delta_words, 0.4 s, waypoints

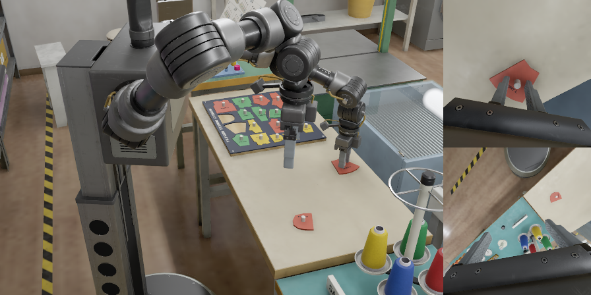R 145 599 940, 0 100 0, 23 0 97, 110. L 418 1013 1490, 0 100 0, 55 0 84, 32. Base. Camera 1033, -1 54 84, 100 1 0

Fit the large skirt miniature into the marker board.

R right 0 L down 2 tipaway 0 close 32 B500500500
